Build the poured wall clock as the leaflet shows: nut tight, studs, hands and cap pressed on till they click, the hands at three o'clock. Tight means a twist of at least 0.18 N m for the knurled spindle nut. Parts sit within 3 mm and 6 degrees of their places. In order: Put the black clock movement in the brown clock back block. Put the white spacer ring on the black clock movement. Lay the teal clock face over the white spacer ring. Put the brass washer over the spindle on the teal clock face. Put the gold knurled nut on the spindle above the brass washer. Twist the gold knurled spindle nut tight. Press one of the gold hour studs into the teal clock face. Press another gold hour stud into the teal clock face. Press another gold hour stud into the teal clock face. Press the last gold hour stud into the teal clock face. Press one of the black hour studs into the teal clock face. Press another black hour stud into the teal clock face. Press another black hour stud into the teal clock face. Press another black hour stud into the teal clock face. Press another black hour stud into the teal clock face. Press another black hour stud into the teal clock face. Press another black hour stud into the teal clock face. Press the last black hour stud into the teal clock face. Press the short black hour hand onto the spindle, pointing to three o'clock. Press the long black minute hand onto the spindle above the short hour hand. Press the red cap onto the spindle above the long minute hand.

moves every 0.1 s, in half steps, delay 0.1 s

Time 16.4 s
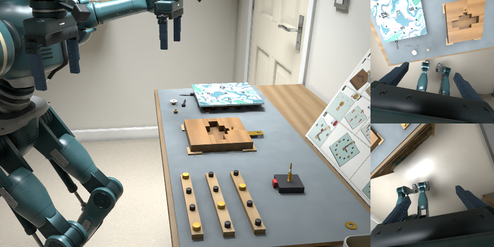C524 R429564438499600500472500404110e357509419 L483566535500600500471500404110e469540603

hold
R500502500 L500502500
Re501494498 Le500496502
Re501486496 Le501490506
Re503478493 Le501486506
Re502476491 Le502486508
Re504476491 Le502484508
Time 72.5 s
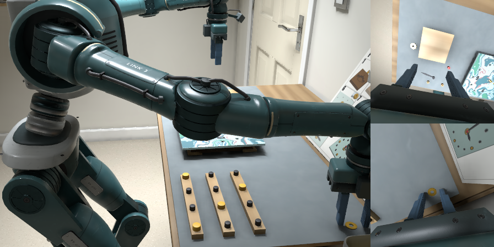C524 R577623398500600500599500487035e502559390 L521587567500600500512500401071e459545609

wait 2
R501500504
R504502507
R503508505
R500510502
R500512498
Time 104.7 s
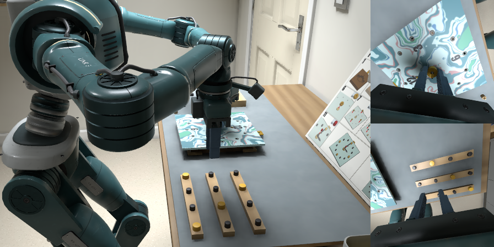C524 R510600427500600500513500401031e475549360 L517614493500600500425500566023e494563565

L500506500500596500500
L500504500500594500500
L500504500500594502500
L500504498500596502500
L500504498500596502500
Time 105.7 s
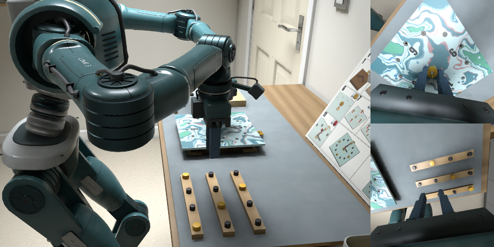C524 R510600427500600500513500401031e475549360 L517615493500600501586499552023e496556566

L500504498500596500500
L500504498500596500500
L500502498500596502500
L500502498502596501500
L500504498500596502500
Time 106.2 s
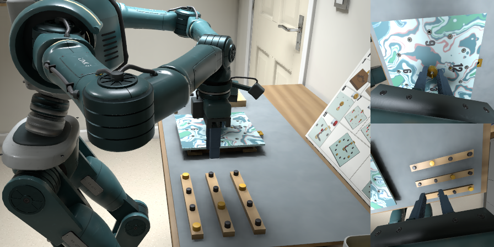C524 R510600427500600500513500401031e475549360 L517615493500600500597500474023e496554566

L500502498500596502500
L500502498500594500500
L498502499500594502500
L498502499500596502500
L498502499500596502500
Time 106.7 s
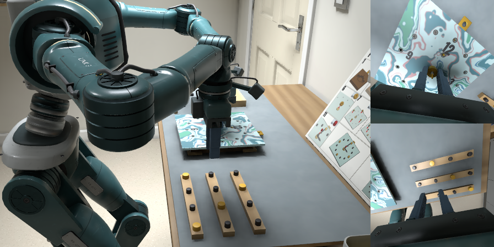C524 R510600427500600500513500401031e475549360 L517615493500600500541500409023e496552566

L498504499502596501500
L498504499502596501500
L498504499500596502500
L498502499500596502500
L498502499500596502500
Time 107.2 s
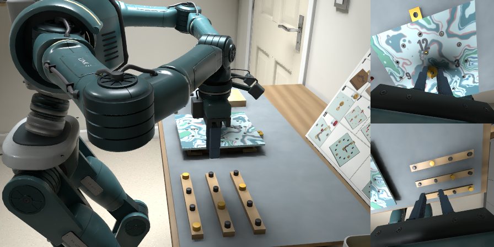C524 R510600427500600500513500401031e475549360 L517615493500600500454500411023e496551565

L498502500502594501500
L498504500502564500500
L500504500500526500500
hold
hold
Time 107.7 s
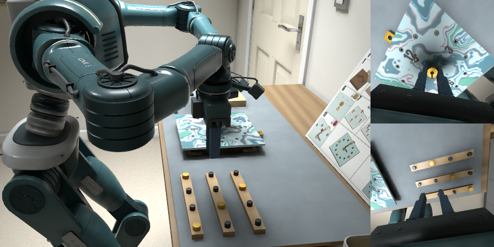C524 R510600427500600500513500401031e475549360 L517615493500600500414500449023e496550565

L500500500500500500500
hold
hold
hold
L500500500500500500515
L500500500500500500511
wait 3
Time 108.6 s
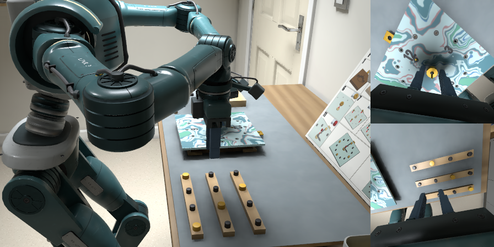C524 R510600427500600500513500401031e475549360 L517615493500600500414500450034e496550566

L500502500502472500500
L500502500502428500500
L500502500500402500500
L500500500500396498500
L500500500500396498500
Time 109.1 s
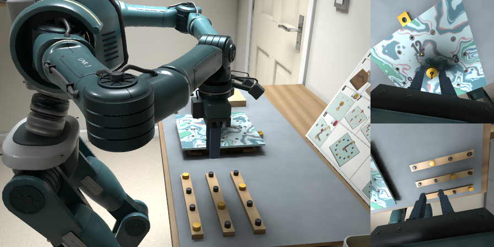C524 R510600427500600500513500401031e475549360 L517615493500600501452501412034e496551565

L500500498500396498500
L500502500500396500500
L500500500500396500500
L500500500500394498500
L500500500500394498500
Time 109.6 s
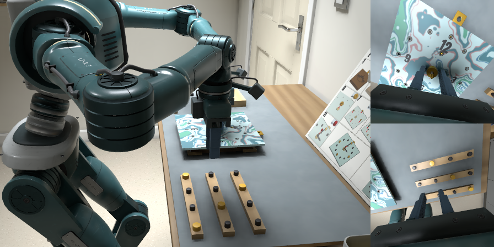C524 R510600427500600500513500401031e475549360 L517615493500600501546501411034e496553565

L500500500500396498500
L500500500500396498500
L500500500500396498500
L500500500500396498500
L500500500500396498500
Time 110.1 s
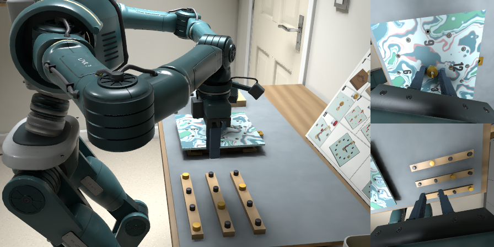C524 R510600427500600500513500401031e475549360 L517615493500600501599500489034e496556565

L500502500500394498500
L500500500500394498500e499504502
L500500500500396498500
L500500500500396498500
L498500500500396498500
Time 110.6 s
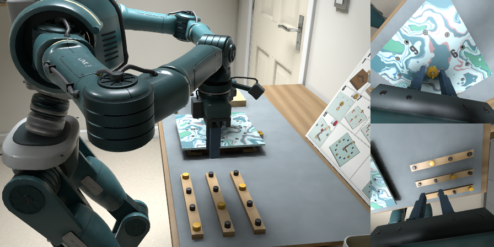C524 R510600427500600500513500401031e475549360 L517615493501600501565499576034e495558565

L498500500500396500500
L500500500500394498500
L500502500500394498500
L500500500500396498500
L502500500500396498500
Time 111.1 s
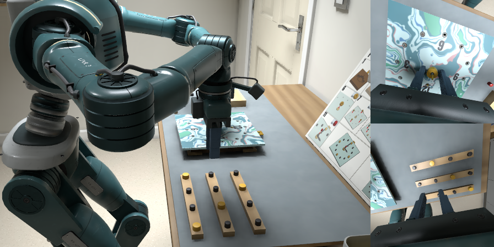C524 R510600427500600500513500401031e475549360 L517615493500600501472499596034e495561565

L500500500500396500500
L500500500500396500500
L500500500500396498500
L500500500500422498500
L500500500500464500500
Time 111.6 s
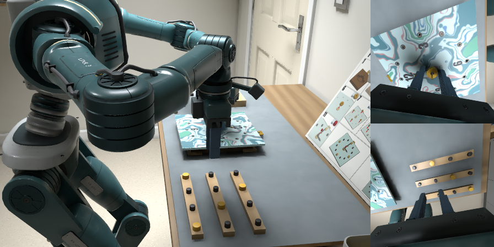C524 R510600427500600500513500401031e475549360 L517615493500600501405500533034e494566565

hold
L500500500500500500482
hold
hold
hold
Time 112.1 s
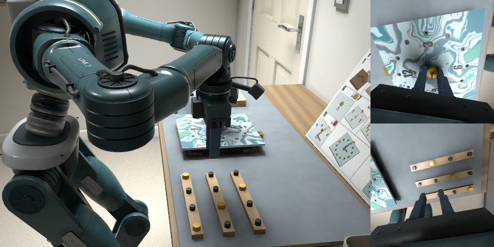C524 R510600427500600500513500401031e475549360 L517615493500600501403500525024e493567565

hold
L500500500500528500500
L500500500500570500490
L500500500500596502500
L500500500500604502500
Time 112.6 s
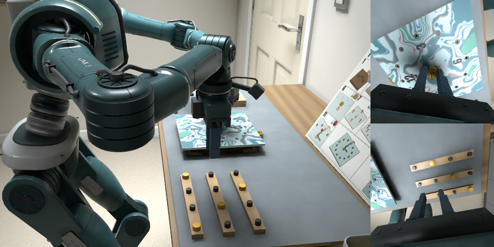C524 R510600427500600500513500401031e475549360 L517615493500600501417500555023e494565565

L500500498500606502500
L500500498500606502500
L500502498500606502500
L500502500500604502500
L500502500500604502500
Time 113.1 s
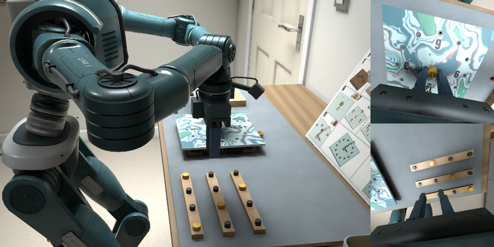C524 R510600427500600500513500401031e475549360 L517615493501600501500499600023e495561565

L500502500500606502500
L500502500500606502500
L500502498500606502500
L500502498500606502500
L500502498500604502500
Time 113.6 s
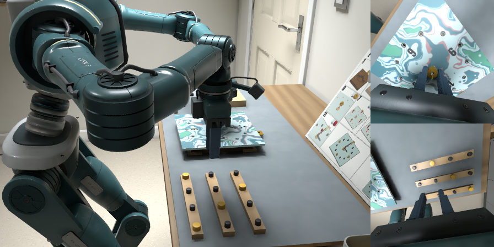C524 R510600427500600500513500401031e475549360 L517615493501600500589499546023e495557566

L500502498500604502500
L500502498500606502500
L500502498502606500500
L500502498502606500500
L500502498500606502500
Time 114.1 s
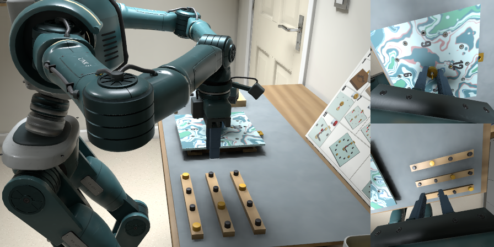C524 R510600427500600500513500401031e475549360 L517615493501600501592500461023e496555566

L500502498500606502500
L500502498500606500500
L500500498500606502500
L498500499500606502500
L498500499500604500500
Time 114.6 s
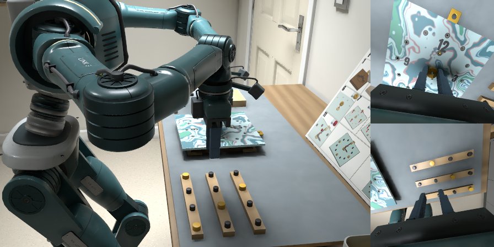C524 R510600427500600500513500401031e475549360 L517615493500600500518500402023e496553565

L498500499500604500500
L500500498502606501500
L500502500502606501500
L500502500500604502500
L500502500500578500500
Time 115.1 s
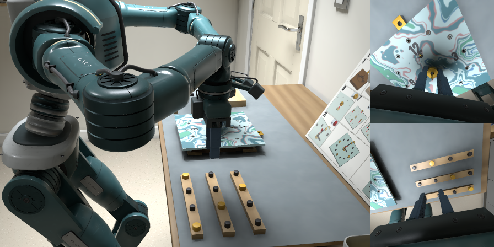C524 R510600427500600500513500401031e475549360 L517615493500600500428500431023e496551565

L500500500502536500500
hold
hold
L500502500500500498514
L500502500500500498511
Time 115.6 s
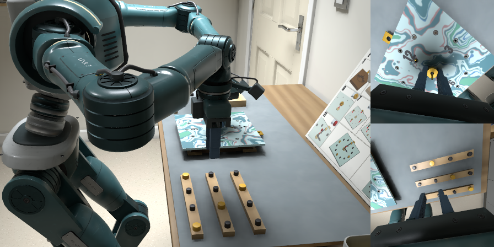C524 R510600427500600500513500401031e475549360 L517615493500600501413500451023e496550565

hold
hold
L500498500500490500500
L500498500500452500500
L500500500500414500500
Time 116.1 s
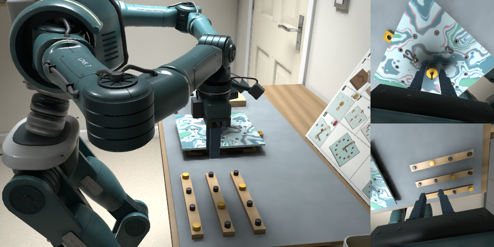C524 R510600427500600500513500401031e475549360 L517615493501600500417501445034e496550565

L500502500500398500500
L500500500500396498500
L500500500500396498500
L500500500500396498500
L500500500500394500500e500500500
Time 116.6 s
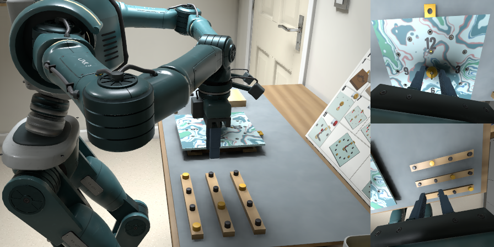C524 R510600427500600500513500401031e475549360 L517616493501600501506501400034e496553565

L500500500500396500500
L500500500500396498500
L500500500500394498500
L500500500500394498500
L500500500500396498500
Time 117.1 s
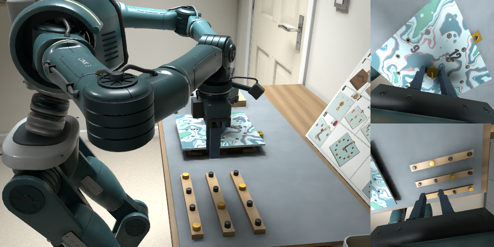C524 R510600427500600500513500401031e475549360 L517615493500600501587500450034e496554565

L500500500500396498500
L500500500500396498500
L500500500500396498500
L500500500500396498500
L500500500500394498500
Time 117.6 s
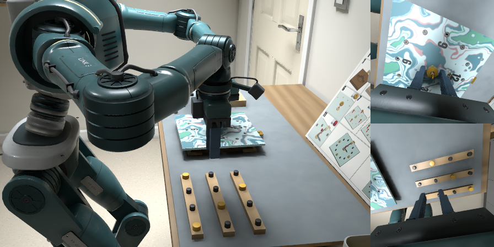C524 R510600427500600500513500401031e475549360 L517615493500600501594499535034e496556565

L500500500500394498500
L500502500498396499500
L498502500500396498500
L500500500500396500500
L500500498500396500500
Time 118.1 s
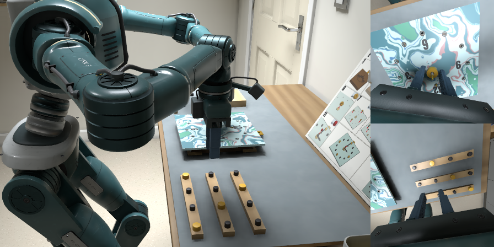C524 R510600427500600500513500401031e475549360 L517616493501600501523499597034e495560565

L500500500500396498500
L500500500500396498500
L500500500500394498500
L500500500500394498500e499508496
L500500500500396500500
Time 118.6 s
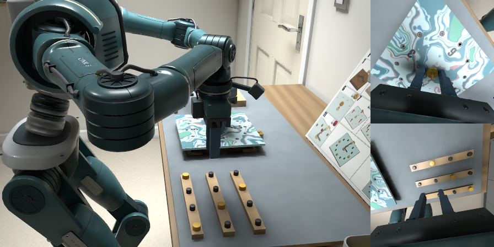C524 R510600427500600500513500401031e475549360 L517615493501600500432500573034e494564565

L500500500500406500500
L500500500500444500500
L500500500500480500500
hold
L500500500500500500482
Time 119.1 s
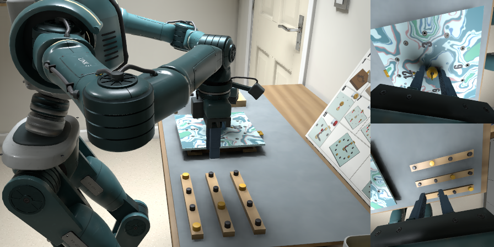C524 R510600427500600500513500401031e475549360 L517615493500600501404500527034e494566565

hold
hold
hold
L500500500500512500500
L500500500500548500500
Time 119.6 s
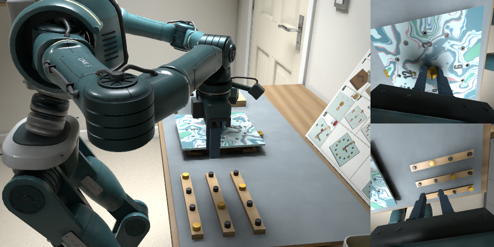C524 R510600427500600500513500401031e475549360 L517615493500600501404500528023e494566565

L500500500500586500490
L500500500500602502500
L500500500500604502500
L500500500500604500500
L500500500500606502500
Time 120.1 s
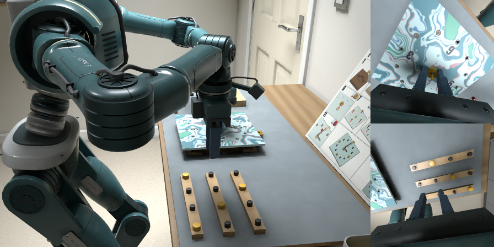C524 R510600427500600500513500401031e475549360 L517615493500600501455500589023e494563565

L500500500500606502500
L500500500500604502500
L500502500500604502500
L500502498500604502500
L500500498500606502500
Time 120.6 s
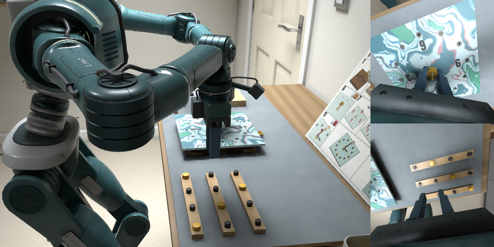C524 R510600427500600500513500401031e475549360 L517616493500600501549499587023e495559566

L500500498500606502500
L500500498500604502500
L500502498500604500500
L500502498500606500500
L500502498500606502500
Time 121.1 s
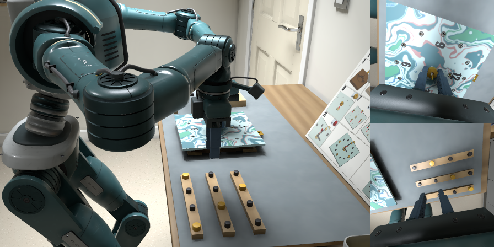C524 R510600427500600500513500401031e475549360 L517616494501600501600499508023e496556566

L500502498500606502500
L500502498500604502500
L500502498500604500500
L500502498500606500500
L498500499500606500500
